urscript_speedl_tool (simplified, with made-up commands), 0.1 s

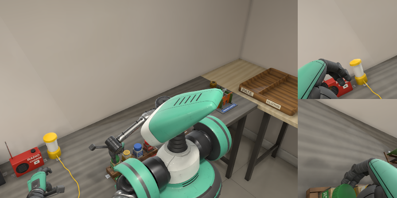R -184 1027 972, 2 100 -1, -8 1 100, 35, tips 13 21 124, 24 70 125, 6 72 125, -10 43 56, -22 42 51. L -422 911 735, 8 80 60, 46 50 -73, 60, tips 15 -9 124, 24 -84 126, 6 -84 125, -10 -40 66, -22 -39 60. Base. Camera 1130, 0 56 83, 100 0 0

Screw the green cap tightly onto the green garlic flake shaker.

right: speedl(in_tool([0.002, 0.010, 0.000, 0.01, 0.01, 0.44]), a=5)
right: rq_move(201)
right: set_thumb([0.000, 0.000, 0.000])
right: set_index([0.000, 0.000, 0.000])
right: set_middle([0.000, 0.000, 0.000])
right: set_ring([0.000, 0.000, 0.000])
right: set_little([0.000, 0.000, 0.000])
left: speedl(in_tool([0.000, 0.000, 0.000, 0.00, 0.00, 0.00]), a=5)
left: rq_move(97)
left: set_thumb([0.000, 0.000, 0.000])
left: set_index([0.000, 0.000, 0.000])
left: set_middle([0.000, 0.000, 0.000])
left: set_ring([0.000, 0.000, 0.000])
left: set_little([0.000, 0.000, 0.000])
set_base([0.000, 0.000, 0.00])
